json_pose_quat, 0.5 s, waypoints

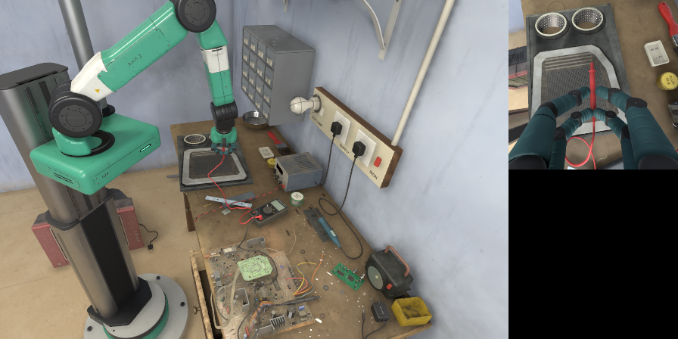R 257 403 125, -25 40 -88, 85 52 0, 6, tips 18 -11 147, 18 11 147, -18 7 145, -18 -7 145. Camera 765 -450 779, -32 73 -61, 90 43 5
{"arm": {"position": [0.257, 0.403, 0.125], "rotation": [0.212, -0.474, -0.847, -0.116], "gripper": 0.006, "thumb": [0.018, -0.011, 0.147], "index": [0.018, 0.011, 0.147], "middle": [-0.018, 0.007, 0.145], "ring": [-0.018, -0.007, 0.145]}}

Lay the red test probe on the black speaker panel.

{"arm": {"position": [0.255, 0.404, 0.073], "rotation": [0.241, -0.461, -0.844, -0.133], "middle": [-0.018, -0.007, 0.138], "ring": [-0.018, 0.007, 0.138]}}
